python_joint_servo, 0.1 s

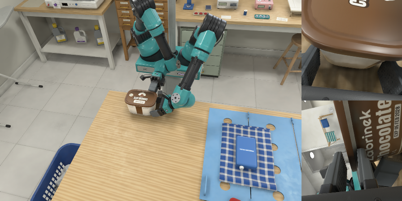R joints -40 49 125 47 -80 -115, 548 24 90, 99 -6 -14, -14 0 -99, 20. L joints -2 46 95 59 51 51, 610 54 29, 4 -88 -47, -100 -5 0, 91. Camera 1467 363 1015, -65 -25 -71, -29 95 -7
right.servo_j([-0.702, 0.859, 2.183, 0.819, -1.391, -2.000])
right.gripper.move(0.020)
left.servo_j([-0.039, 0.805, 1.666, 1.023, 0.896, 0.883])
left.gripper.move(0.091)

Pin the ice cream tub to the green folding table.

right.servo_j([-0.700, 0.859, 2.182, 0.817, -1.389, -2.001])
right.gripper.move(0.000)
left.servo_j([-0.039, 0.807, 1.666, 1.019, 0.891, 0.884])
left.gripper.move(0.081)
